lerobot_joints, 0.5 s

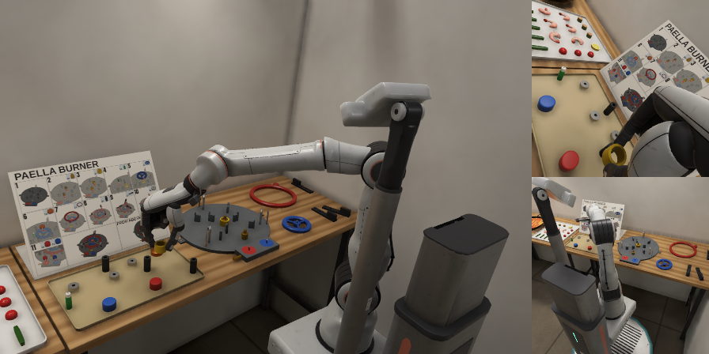R joints -45 -4 110 -12 43 -10, 440 409 116, 1 1 -100, 72 70 2, 14, tips 21 41 176, 22 89 178, 9 64 89, -15 61 79, -31 60 72. Torso joints 301. Base. Camera -480 796 760, 72 -57 -39, -58 -81 12
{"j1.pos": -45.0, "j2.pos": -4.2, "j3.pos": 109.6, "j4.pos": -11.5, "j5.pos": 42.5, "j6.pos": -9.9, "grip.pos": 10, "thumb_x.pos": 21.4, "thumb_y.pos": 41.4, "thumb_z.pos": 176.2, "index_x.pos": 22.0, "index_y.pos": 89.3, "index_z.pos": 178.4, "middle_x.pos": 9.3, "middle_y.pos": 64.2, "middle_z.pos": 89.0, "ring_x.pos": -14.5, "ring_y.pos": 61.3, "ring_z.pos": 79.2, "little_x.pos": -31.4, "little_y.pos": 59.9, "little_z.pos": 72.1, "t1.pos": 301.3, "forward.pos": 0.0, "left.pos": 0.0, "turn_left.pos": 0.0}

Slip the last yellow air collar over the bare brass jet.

{"j1.pos": -29.4, "j2.pos": -13.0, "j3.pos": 118.2, "j4.pos": 2.6, "j5.pos": 45.5, "j6.pos": -35.6, "grip.pos": 0, "thumb_x.pos": 23.1, "thumb_y.pos": 63.6, "thumb_z.pos": 169.6, "index_x.pos": 25.5, "index_y.pos": 66.3, "index_z.pos": 171.1, "middle_x.pos": 9.2, "middle_y.pos": 64.2, "middle_z.pos": 88.9, "ring_x.pos": -14.9, "ring_y.pos": 61.8, "ring_z.pos": 78.8, "little_x.pos": -30.8, "little_y.pos": 59.8, "little_z.pos": 72.2, "t1.pos": 301.3, "forward.pos": 0.0, "left.pos": 0.2, "turn_left.pos": 0.0}
